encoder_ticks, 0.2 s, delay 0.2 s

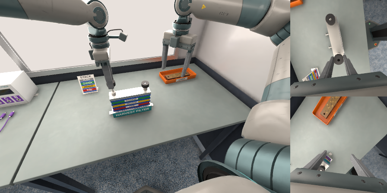R joints 130 61 -113 109 -69 96 113, 517 -385 229, -1 0 -100, -93 -38 0, 100. L joints 124 1 -114 83 129 -75 144, 576 -83 208, -1 0 -100, -97 25 1, 38. Torso joints 589. Base. Head -26 43. Camera 129 -39 519, 65 -32 -69, -44 -90 0
3524,2742,763,3291,1268,3139,3338,100,3464,2062,746,2994,3514,1197,3691,38,589,0,0,2048,1750,2538

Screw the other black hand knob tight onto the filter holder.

3524,2742,763,3291,1268,3139,3339,100,3457,2062,742,3003,3507,1208,3697,29,589,0,0,2048,1751,2538
